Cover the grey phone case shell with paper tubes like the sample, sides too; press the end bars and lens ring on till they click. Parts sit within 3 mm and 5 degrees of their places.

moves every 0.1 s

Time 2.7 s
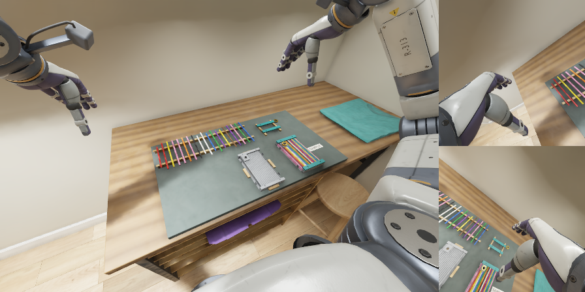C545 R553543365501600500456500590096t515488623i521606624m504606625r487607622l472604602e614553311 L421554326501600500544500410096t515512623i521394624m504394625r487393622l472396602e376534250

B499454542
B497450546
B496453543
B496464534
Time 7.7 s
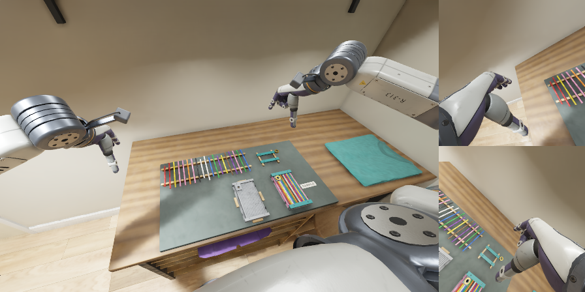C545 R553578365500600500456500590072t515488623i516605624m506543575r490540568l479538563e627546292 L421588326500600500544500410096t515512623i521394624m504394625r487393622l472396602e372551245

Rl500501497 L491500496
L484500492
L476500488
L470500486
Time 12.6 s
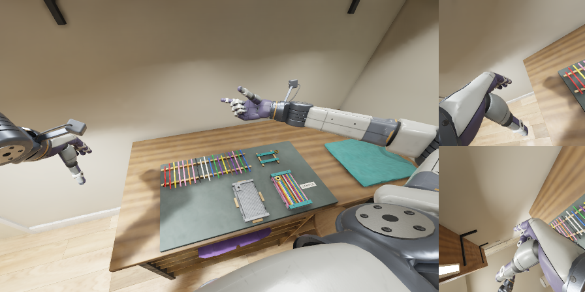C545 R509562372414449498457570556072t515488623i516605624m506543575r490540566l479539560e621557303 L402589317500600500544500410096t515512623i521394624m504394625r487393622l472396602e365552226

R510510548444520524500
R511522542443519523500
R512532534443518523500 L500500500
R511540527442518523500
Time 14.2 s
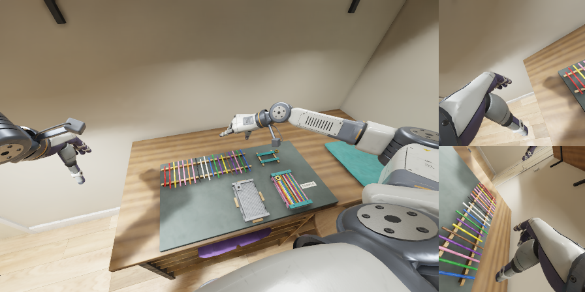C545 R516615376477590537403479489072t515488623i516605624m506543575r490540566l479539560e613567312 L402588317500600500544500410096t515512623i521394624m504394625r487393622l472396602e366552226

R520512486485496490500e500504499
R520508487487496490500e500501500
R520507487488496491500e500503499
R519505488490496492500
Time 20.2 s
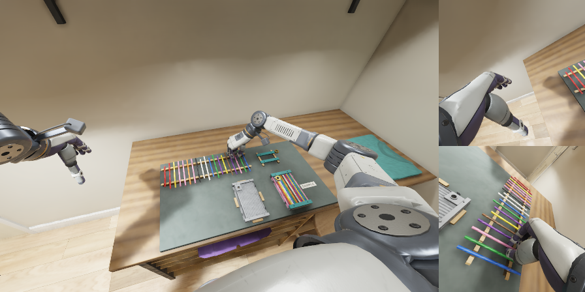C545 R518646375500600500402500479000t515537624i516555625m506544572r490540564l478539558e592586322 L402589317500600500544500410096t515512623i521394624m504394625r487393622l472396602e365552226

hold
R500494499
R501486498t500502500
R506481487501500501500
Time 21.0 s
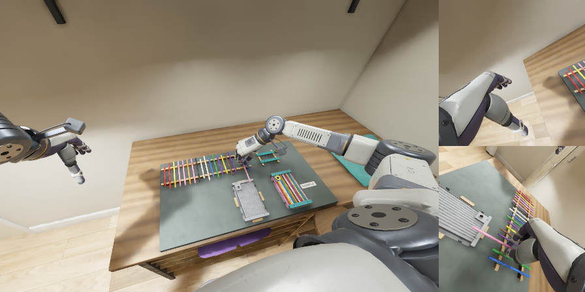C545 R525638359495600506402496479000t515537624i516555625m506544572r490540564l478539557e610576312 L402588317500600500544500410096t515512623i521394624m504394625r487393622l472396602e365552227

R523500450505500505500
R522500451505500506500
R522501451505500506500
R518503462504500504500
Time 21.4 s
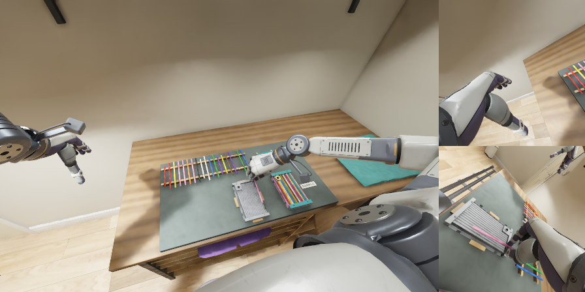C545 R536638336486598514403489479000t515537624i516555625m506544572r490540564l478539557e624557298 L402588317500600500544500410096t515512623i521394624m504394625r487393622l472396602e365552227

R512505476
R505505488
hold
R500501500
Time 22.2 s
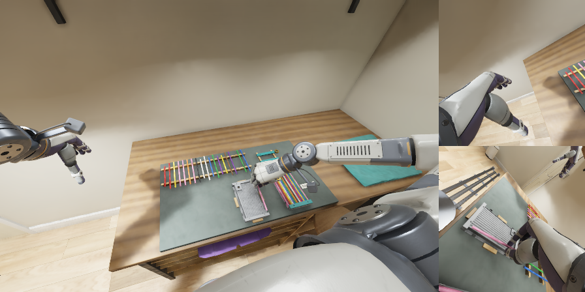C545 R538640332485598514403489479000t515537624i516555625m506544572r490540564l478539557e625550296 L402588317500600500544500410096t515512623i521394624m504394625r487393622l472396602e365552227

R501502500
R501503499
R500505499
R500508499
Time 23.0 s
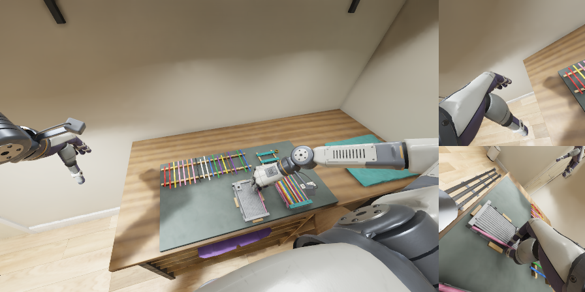C545 R539645331485598513403488478000t515537624i516555625m506544572r490540564l478539557e625554297 L402588317500600500544500410096t515512623i521394624m504394625r487393622l472396602e365552226

Rt500501500i500499500
R500500499t500499500i500501500
Rt500497500i500502500
Rt500498500
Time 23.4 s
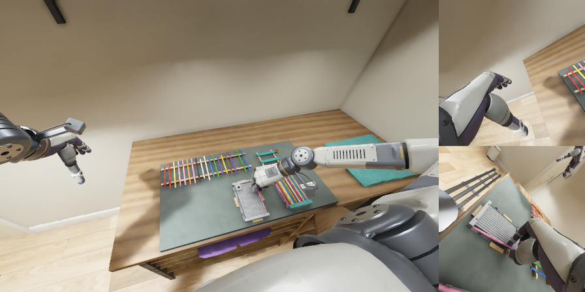C545 R539645331485598513403488477000t515536625i516556626m506544572r490540564l478539557e625553297 L402588317500600500544500410096t515512623i521394624m504394625r487393622l472396602e365552226

hold
Rm500500501r500500501l500500501
Ri499501500m500500502r500500502
Rl500500502
Ri500501500l501500501
Rm500500501
R500499500
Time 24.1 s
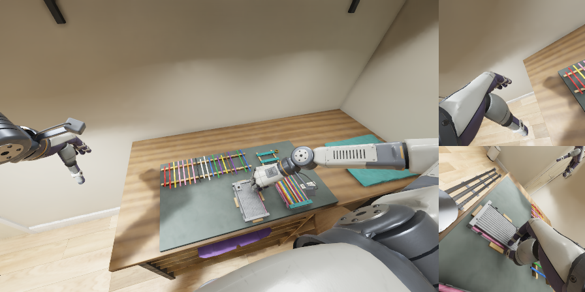C545 R539645331485598513403488477001t515535625i516558625m506544574r491540565l479539559e625553297 L402588317500600500544500410096t515512623i521394624m504394625r487393622l472396602e365552226

R499494500
R498487501
R486484506499500499500
R469486513498500498500
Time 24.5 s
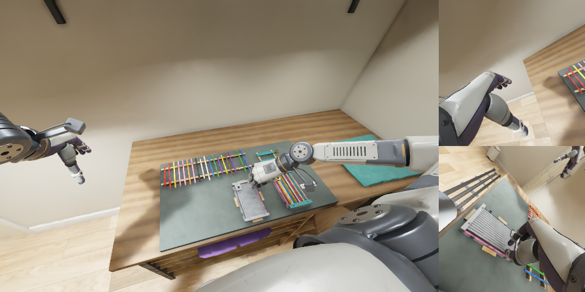C545 R534640332486598512403489477001t515535625i516558625m506544574r491540565l479539559e625553297 L402588317500600500544500410096t515512623i521394624m504394625r487393622l472396602e365552227

R458491519498500497500
R453496522498501497500e476551525
R452499522497501497500e469549528
R452500521497500497500e463543530
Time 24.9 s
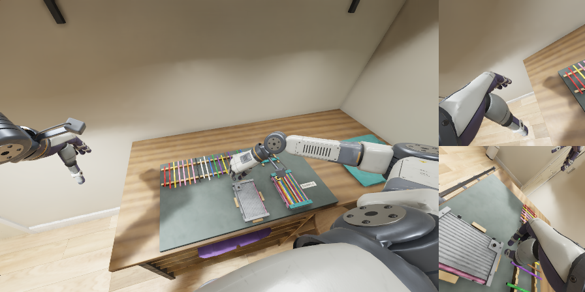C545 R515638341490599508403492478001t515535625i516558625m506544574r491540565l479539559e615573306 L402588317500600500544500410096t515512623i521394624m504394625r487393622l472396602e365552226

R452500521498500497500
R452500521498501498500
R452500521498501498500
R452500521498500497500
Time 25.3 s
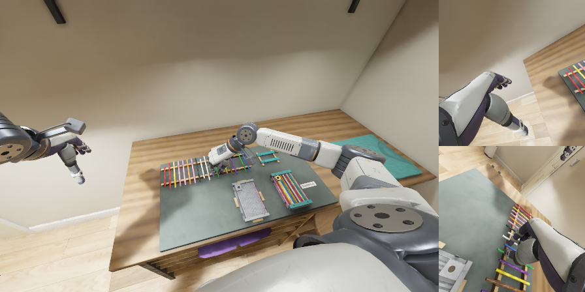C545 R497638348494600505402495479001t515535625i516558625m506544574r491540565l479539559e596587318 L402588317500600500544500410096t515512623i521394624m504394625r487393622l472396602e365552226

R453500521498500497500
R452500522498501498500
R454501521498501498500
R456503520498500497500
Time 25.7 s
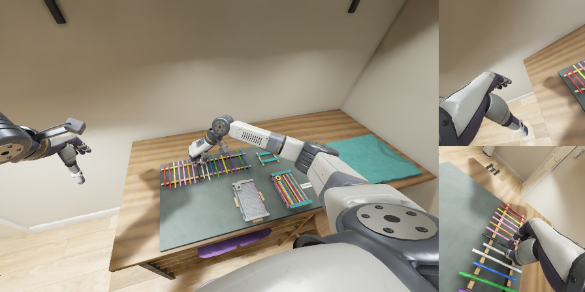C545 R475638358499600501402499480001t515535625i516558625m506544574r491540565l479539559e574592327 L402588317500600500544500410096t515512623i521394624m504394625r487393622l472396602e366552226

R466506515498500498500
R480511508
R493510503
R499504501
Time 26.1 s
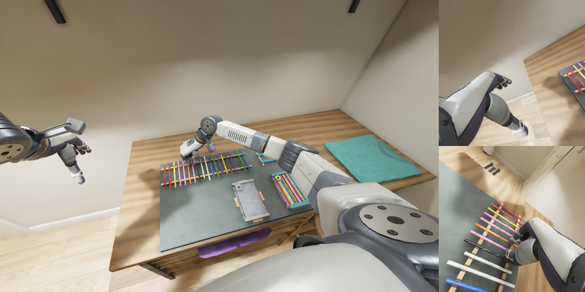C545 R467642361500600499402500480001t515535625i516558625m506544574r491540565l479539559e561594330 L402588317500600500544500410096t515512623i521394624m504394625r487393622l472396602e366552226

hold
R500500500
hold
R500504500
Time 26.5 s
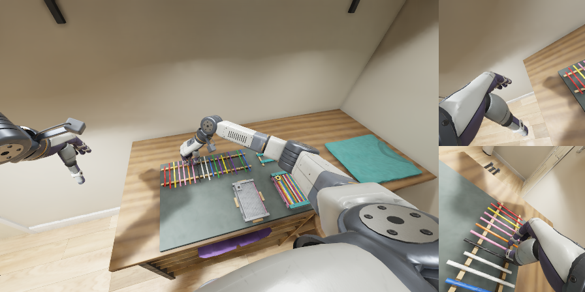C545 R467642361500600500402500480001t515535625i516558625m506544574r491540565l479539559e561594329 L402588317500600500544500410096t515512623i521394624m504394625r487393622l472396602e366552226

R500509500
R500510500
R500508500
R500505500
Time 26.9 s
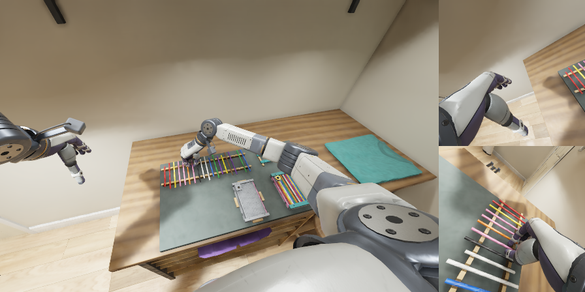C545 R467646361500600500402500480001t515535625i516557625m506544574r491540565l479539559e561595329 L402588317500600500544500410096t515512623i521394624m504394625r487393622l472396602e365552226

R500503500
hold
hold
Rt500506500i500497501
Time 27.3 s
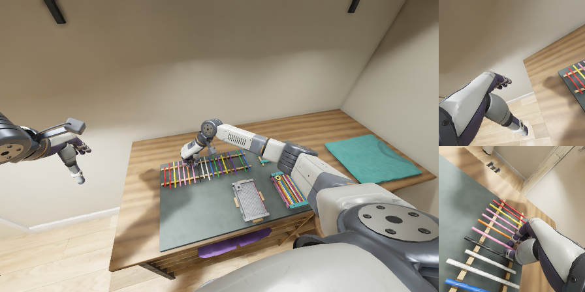C545 R467646361500600500402500480000t515535625i516557625m506544574r491540565l479539559e560595329 L402588317500600500544500410096t515512623i521394624m504394625r487393622l472396602e365552226

hold
Rt500506500i500495500
Rt500503499
Ri501496498m500500499r500500499l500500499
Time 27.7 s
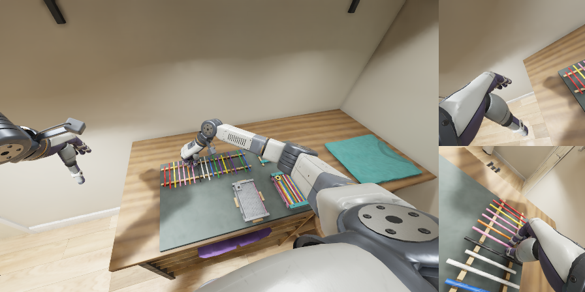C545 R467646361500600500402500480000t515538625i516555627m506544574r491540565l479539559e560595329 L402588317500600500544500410096t515512623i521394624m504394625r487393622l472396602e365552226

Rm500500498
Rr500500498
Rm500500498l500500499
hold
R500498500
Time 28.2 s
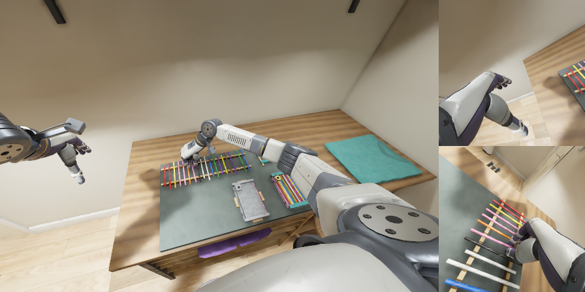C545 R467646361500600500402500480000t515538625i516555626m506544572r491540564l479539558e560595329 L402588317500600500544500410096t515512623i521394624m504394625r487393622l472396602e365552226

R501491500
R506483498501500500500e510491503
R520481491501500501500e526490500
R534484485501500501500
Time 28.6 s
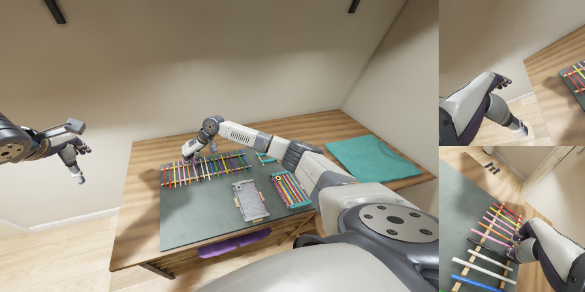C545 R471641359499600501402500479000t515538625i516555626m506544571r491540563l479539558e566593329 L402589317500600500544500410096t515512623i521394624m504394625r487393622l472396602e366552226

R544491481501500502500
R547497480501500503500
R548500479501500503500
R547500480502500502500
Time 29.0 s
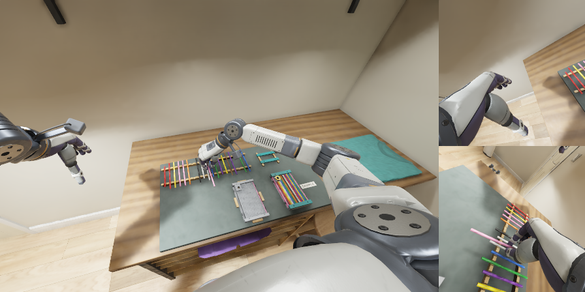C545 R489638352496600503402496480000t515538625i516555626m506544571r491540563l479539558e588590322 L402589317500600500544500410096t515512623i521394624m504394625r487393622l472396602e365552226

R547500479502499502500
R548501479501499502500
R548500480501500503500
R548500480501500503500
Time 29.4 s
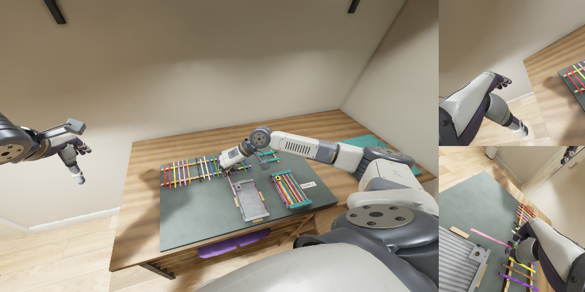C545 R510638343492599506402493479000t515538625i516555626m506544571r491540563l479539558e608581311 L402589317500600500544500410096t515512623i521394624m504394625r487393622l472396602e365552226

R547500480501500502500
R547501479501500502500
R545502480502500503500
R541504483
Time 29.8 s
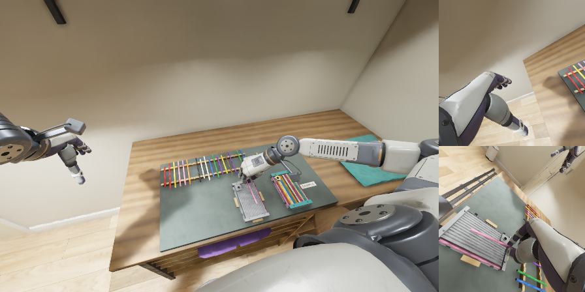C545 R530639335488599509403490479000t515538625i516555626m506544571r491540563l479539558e622562300 L402589317500600500544500410096t515512623i521394624m504394625r487393622l472396602e365552226

R528507489501500501500
R515509494
R506507498
hold
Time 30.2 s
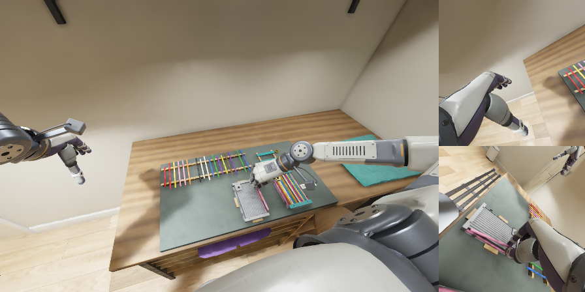C545 R538641332487599510403489479000t515538625i516555626m506544571r491540563l479539558e625553297 L402589317500600500544500410096t515512623i521394624m504394625r487393622l472396602e365552226

hold
hold
R500500499500501500500
R500500499499503501500
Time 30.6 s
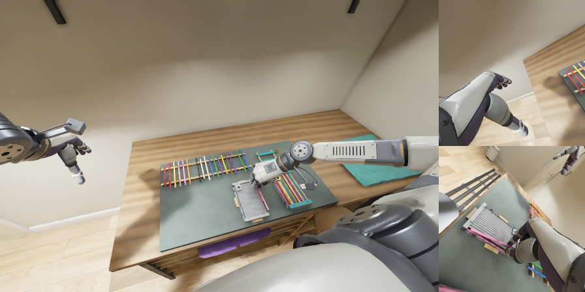C545 R538642332487599509403489479000t515538625i516555626m506544571r491540563l479539558e625553297 L402589317500600500544500410096t515512623i521394624m504394625r487393622l472396602e365552226

R501500499499505501500
R501501499500504500500
R501502499500502500500
R500503499
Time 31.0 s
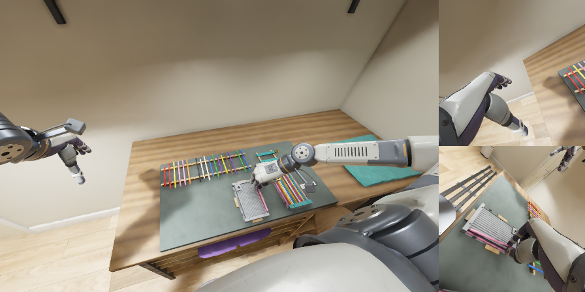C545 R538642332487599509402488485000t515538625i516555626m506544571r491540563l479539558e625552297 L402589317500600500544500410096t515512623i521394624m504394625r487393622l472396602e365552226

R500506499
R500509499
R501507498
R501503497t501502499i500498500
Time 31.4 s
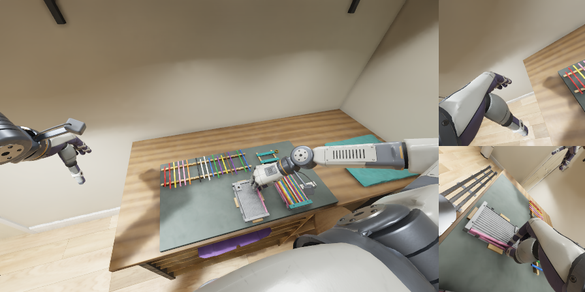C545 R538645331487599509402488485000t515538625i516555626m506544571r491540563l479539558e625554297 L402589317500600500544500410096t515512623i521394624m504394625r487393622l472396602e365552226

Rt500501500i500499500
Rt500499500i500501500
Rt500496500i500503499
hold
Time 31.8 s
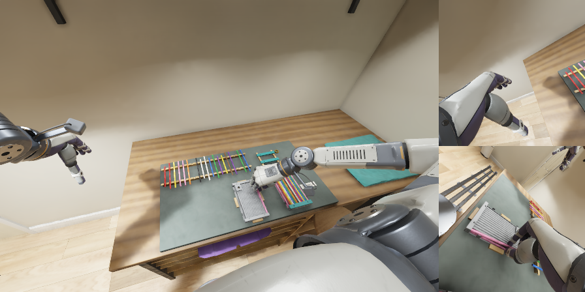C545 R539645330487599509402488485000t514537625i516556626m506544571r491540563l479539558e625553297 L402589317500600500544500410096t515512623i521394624m504394625r487393622l472396602e366552226

hold
Rm500500501r500500501l500500501
Rm500500502r500500502
Rt501500500l500500502
Rm500500502
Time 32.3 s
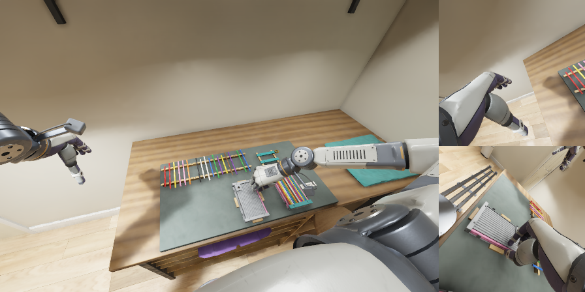C545 R539645330487599509402488485001t515534624i516558625m506544574r491540565l479539559e625553297 L402589317500600500544500410096t515512623i521394624m504394625r487393622l472396602e365552226

Rt500501500
R500499500
R498491501
R493484503
R476484508500500499500
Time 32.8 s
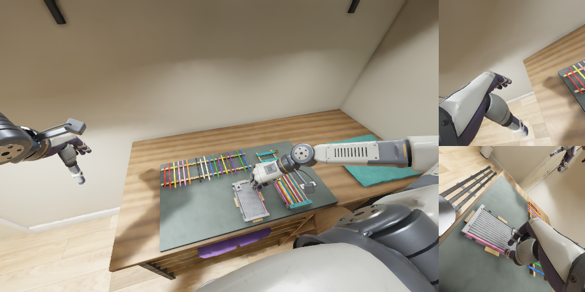C545 R536641331487599509402488485001t515535624i516558625m506544574r491540565l479539559e625552297 L402589317500600500544500410096t515512623i521394624m504394625r487393622l472396602e365552226

R459489514499499498500
R449494519498499498500e479558522
R447498521498500497500e469557528
R447499520498500497500
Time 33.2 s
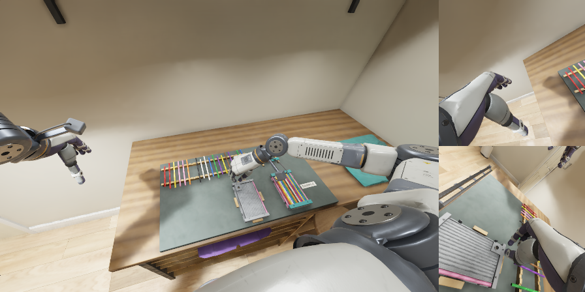C545 R515638338490599507402492484001t515535624i516558625m506544574r491540565l479539560e616573305 L402588317500600500544500410096t515512623i521394624m504394625r487393622l472396602e365552226

R447499519498499497500
R446500519499499498500
R446500519499499498500
R447500519499499498500
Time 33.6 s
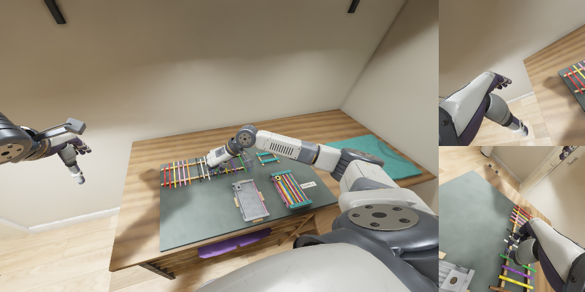C545 R492638346494600504402495482001t515535624i516558625m506544574r491540565l479539560e596590317 L402588317500600500544500410096t515512623i521394624m504394625r487393622l472396602e365552226

R447500519499499498500
R447500519498499497500
R447499519498499497500
R448501518499499498500
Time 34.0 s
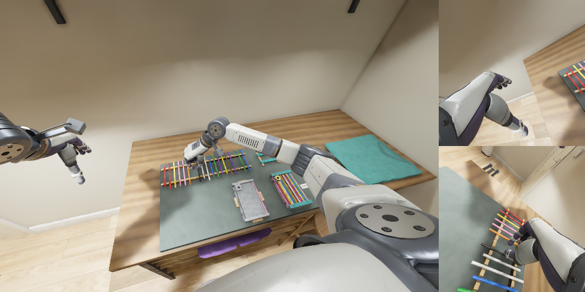C545 R470638354498600501402498481001t515535624i516558625m506544574r491540565l479539560e571595327 L402588317500600500544500410096t515512623i521394624m504394625r487393622l472396602e365552226

R450503517499499498500
R466508512
R481511507
R494509503
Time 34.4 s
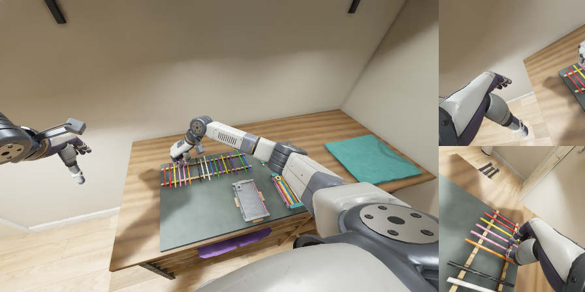C545 R457642358500600500402500480001t515535624i516558625m506544574r491540565l479539560e553595329 L402589317500600500544500410096t515512623i521394624m504394625r487393622l472396602e366552226

R499504501
hold
hold
R500505500
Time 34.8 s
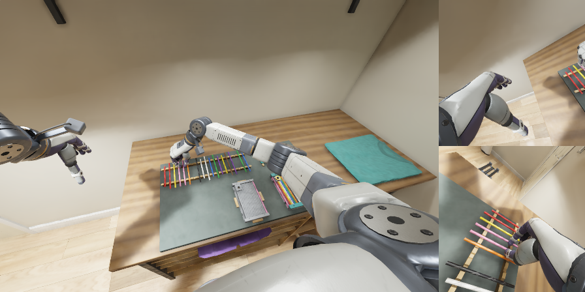C545 R457642358500600500402500480001t515535624i516558625m506544574r491540565l479539560e552596329 L402589317500600500544500410096t515512623i521394624m504394625r487393622l472396602e366552226

R501510500500499500500
R501510500
R500507501
R500504500
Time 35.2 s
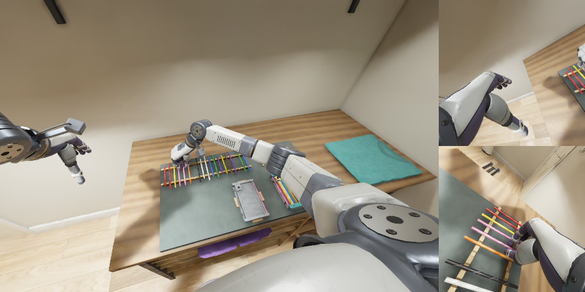C545 R457646358500600500402500479000t515535624i516558625m506544574r491540565l479539560e552597328 L402589317500600500544500410096t515512623i521394624m504394625r487393622l472396602e365552226

hold
R500501500i499501501
R500501500t500505500i500497501
hold
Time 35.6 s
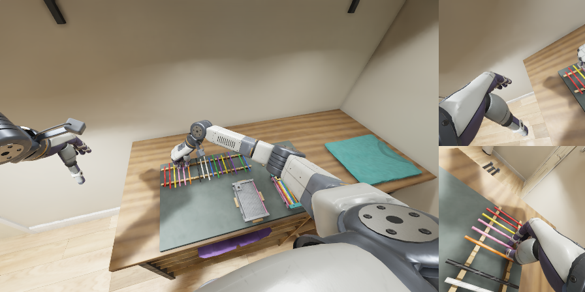C545 R457646358500600500402500479000t515536625i516557626m506544574r491540565l479539560e552597328 L402588317500600500544500410096t515512623i521394624m504394625r487393622l472396602e365552226

Rt500505500i501494500
Rt500502499i500496499
Ri500496498m500500499r499500499l500500499
Rm500500498
